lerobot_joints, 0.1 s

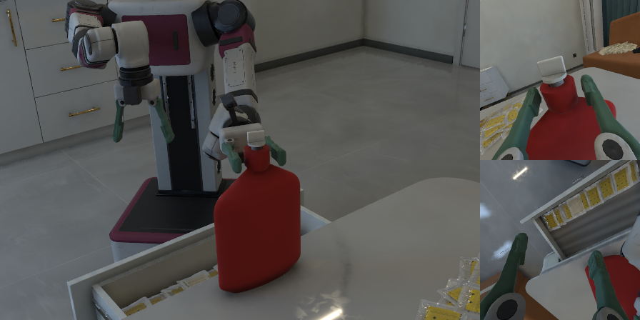R joints 89 -8 29 -164 110 -149, 522 77 693, 0 0 -100, 0 100 0, 100. L joints 34 12 72 -51 -35 -120, 678 345 714, 91 41 -1, 41 -91 -1, 68. Torso joints 406. Camera 1640 479 1151, -90 -16 -41, -15 99 -5
{"right_j1.pos": 89.0, "right_j2.pos": -7.6, "right_j3.pos": 29.0, "right_j4.pos": -163.9, "right_j5.pos": 109.9, "right_j6.pos": -148.6, "right_grip.pos": 100, "left_j1.pos": 34.5, "left_j2.pos": 12.4, "left_j3.pos": 72.4, "left_j4.pos": -51.3, "left_j5.pos": -34.7, "left_j6.pos": -119.6, "left_grip.pos": 68, "t1.pos": 406.0}

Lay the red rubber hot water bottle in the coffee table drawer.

{"right_j1.pos": 89.0, "right_j2.pos": -7.6, "right_j3.pos": 28.9, "right_j4.pos": -163.9, "right_j5.pos": 109.9, "right_j6.pos": -148.6, "right_grip.pos": 100, "left_j1.pos": 34.4, "left_j2.pos": 12.4, "left_j3.pos": 72.4, "left_j4.pos": -51.3, "left_j5.pos": -34.6, "left_j6.pos": -119.5, "left_grip.pos": 28, "t1.pos": 406.0}
